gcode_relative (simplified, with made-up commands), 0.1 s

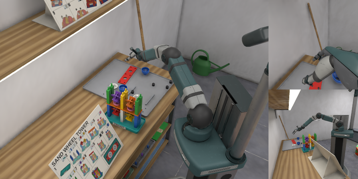R 215 -801 181, 60 -44 -67, -59 -81 0, 44, tips 15 6 126, 15 86 127, 6 44 72. Base. Camera 594 813 1332, -19 -73 -66, -97 23 3

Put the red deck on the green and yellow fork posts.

G91 G1 X-0.4 Y-1.0 Z-21.5 A0.0 B0.0 C0.0 S33.9
M100 (thumb) -0.4 -9.2 -1.0
M100 (index) -0.4 9.7 -1.0
M100 (middle) 0.0 0.1 1.4
